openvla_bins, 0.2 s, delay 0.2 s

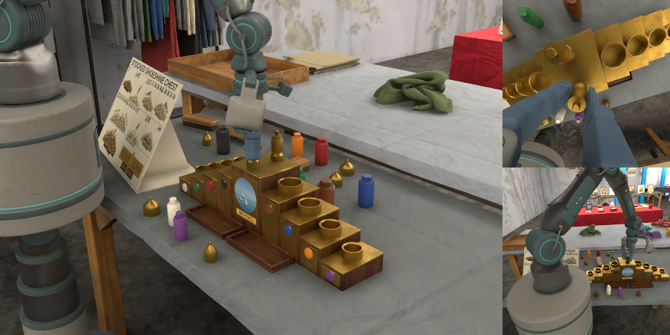R 3 -29 1207, 3 92 39, 0 39 -92, 25. Base. Camera 1340, -3 -92 -38

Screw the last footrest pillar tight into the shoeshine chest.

128 128 128 129 129 128 101 128 128 128
